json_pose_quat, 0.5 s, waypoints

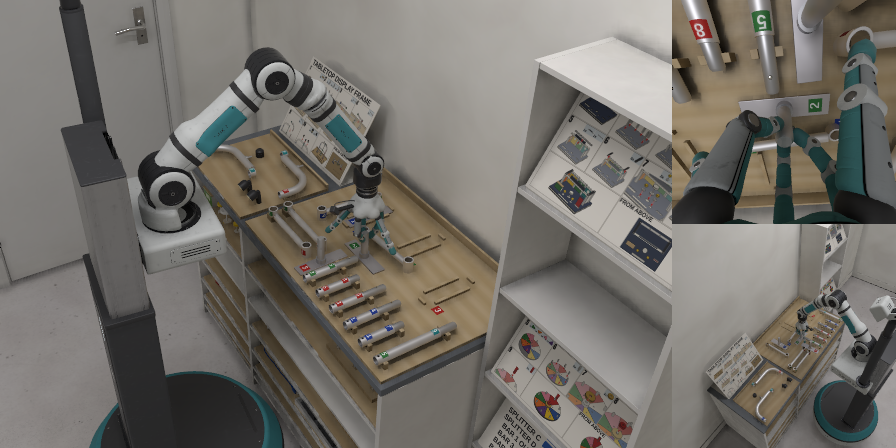R 598 -10 94, -1 0 -100, 80 60 -1, 15, tips 0 -13 145, 101 -33 139, 10 13 146, -10 14 146, -105 -34 136. Base. Camera -228 -1590 1488, 34 72 -60, 91 -42 1
{"arm": {"position": [0.598, -0.010, 0.094], "rotation": [0.002, -0.449, -0.894, 0.002], "gripper": 0.015, "thumb": [0.000, -0.013, 0.145], "index": [0.101, -0.033, 0.139], "middle": [0.010, 0.013, 0.146], "ring": [-0.010, 0.014, 0.146], "little": [-0.105, -0.034, 0.136]}, "base": [0.000, 0.000, 0.000]}

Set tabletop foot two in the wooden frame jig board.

{"arm": {"position": [0.608, -0.011, 0.124], "rotation": [-0.001, -0.412, -0.911, 0.002], "gripper": 0.001, "thumb": [0.000, 0.016, 0.122], "index": [0.097, -0.032, 0.142], "middle": [-0.008, -0.010, 0.126], "ring": [0.007, -0.010, 0.125], "little": [-0.100, -0.033, 0.140]}}
